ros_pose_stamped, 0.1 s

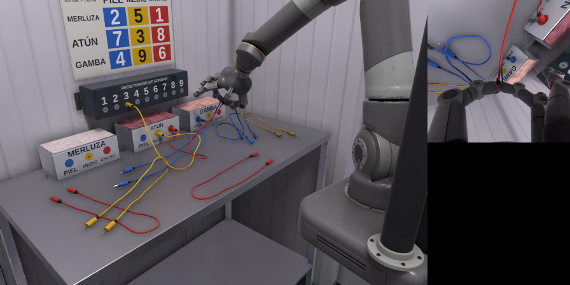R 694 -30 137, 66 -9 -74, 64 58 50, 4, tips 0 -16 158, 30 98 174, 0 12 161, -30 99 174. Base. Camera -266 682 475, 76 -52 -39, -58 -82 -2
pose: {position: {x: 0.6942, y: -0.0299, z: 0.1371}, orientation: {x: 0.438, y: 0.824, z: 0.126, w: 0.336}}
gripper: {position: 0.0040}
thumb: {thumb_x: 0.0000, thumb_y: -0.0156, thumb_z: 0.1580}
index: {index_x: 0.0303, index_y: 0.0981, index_z: 0.1744}
middle: {middle_x: 0.0000, middle_y: 0.0117, middle_z: 0.1608}
ring: {ring_x: -0.0303, ring_y: 0.0991, ring_z: 0.1743}
base: {forward: 0.0000, left: 0.0000, turn_left: 0.000}

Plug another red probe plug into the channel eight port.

pose: {position: {x: 0.6999, y: -0.0224, z: 0.1403}, orientation: {x: 0.399, y: 0.837, z: 0.173, w: 0.333}}
gripper: {position: 0.0000}
thumb: {thumb_x: 0.0000, thumb_y: -0.0011, thumb_z: 0.1495}
index: {index_x: 0.0303, index_y: 0.0990, index_z: 0.1737}
middle: {middle_x: 0.0000, middle_y: -0.0108, middle_z: 0.1463}
ring: {ring_x: -0.0303, ring_y: 0.0994, ring_z: 0.1744}
base: {forward: 0.0000, left: 0.0000, turn_left: -0.001}
